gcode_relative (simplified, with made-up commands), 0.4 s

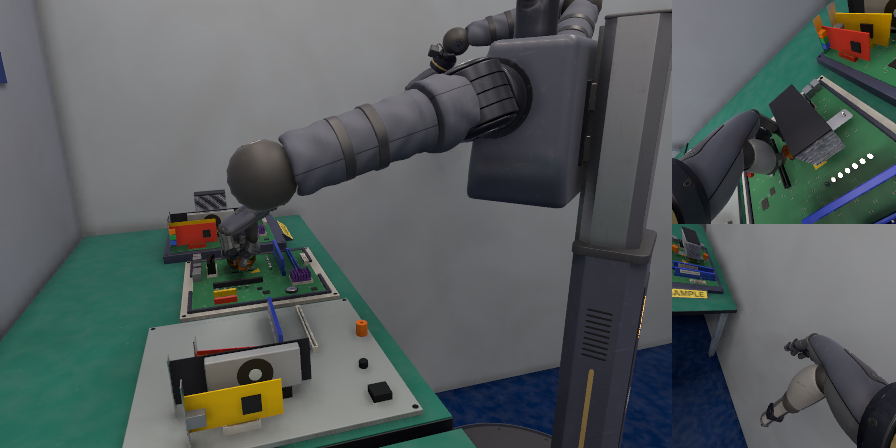R 460 -352 293, 0 0 -100, 100 0 0, 96, tips 15 -12 123, 21 106 124, 4 106 125, -13 107 122, -28 104 102. L 519 314 40, 0 0 -100, -68 -73 0, 0, tips 4 -44 122, 29 -55 125, 6 -45 70, -10 -41 63, -22 -41 56. Base. Camera -202 921 388, 59 -76 -29, -80 -60 -3

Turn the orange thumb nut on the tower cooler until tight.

T2 G91 G1 X0.0 Y0.0 Z0.0 A0.0 B0.0 C0.0 S5.2
T2 M100 (thumb) -4.0 15.8 2.9
T2 M100 (index) 1.4 -15.0 3.9
